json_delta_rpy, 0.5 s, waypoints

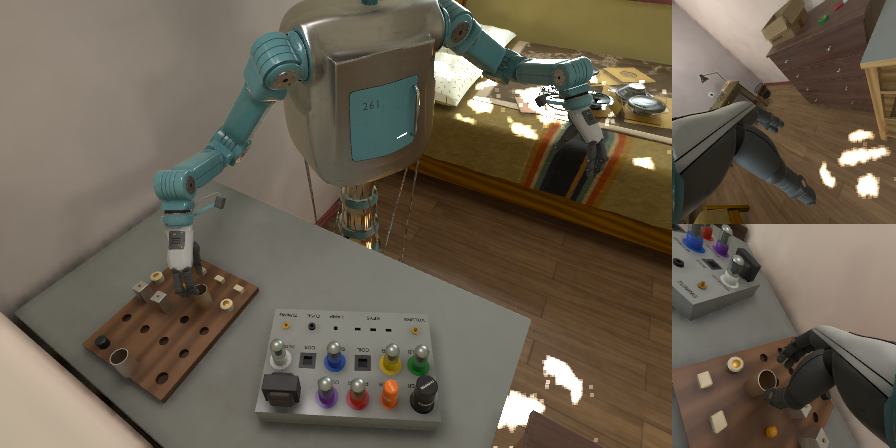R 220 -568 117, 0 0 -100, 88 -48 0, 44, tips 15 17 124, 23 76 126, 6 77 125. L 397 423 205, 0 0 -100, -100 0 0, 96, tips 15 12 123, 21 -106 124, 4 -106 125. Base. Camera 862 -517 816, -64 32 -70, 47 88 -3

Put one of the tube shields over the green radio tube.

{"right": {"position": {"x": 0.7, "y": 1.6, "z": -38.6}, "rotation": {"roll": 0.0, "pitch": -0.5, "yaw": 0.0}, "thumb": {"thumb_x": 0.1, "thumb_y": -0.2, "thumb_z": -0.2}, "index": {"index_x": 0.0, "index_y": -0.1, "index_z": 0.0}, "middle": {"middle_x": 0.0, "middle_y": -0.2, "middle_z": 0.0}}, "left": {"position": {"x": -0.1, "y": 0.0, "z": 0.0}}, "base": {"forward": -0.2, "left": 0.0, "turn_left": 0.0}}
